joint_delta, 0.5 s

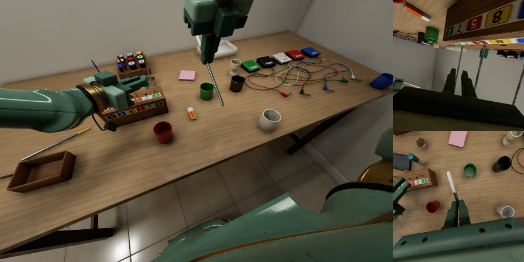R joints 144 43 -100 111 141 -107 100, 515 -176 1028, 26 1 -96, 3 -100 -1, 6. L joints 139 27 -139 117 139 35 136, 607 4 947, 61 -75 -26, 78 63 4, 14. Torso joints 169. Base. Camera 214 -27 1189, 53 -21 -82, -37 -93 0

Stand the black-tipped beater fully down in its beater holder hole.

R499499500499500500500495 L435689614505316204515507 B500500500
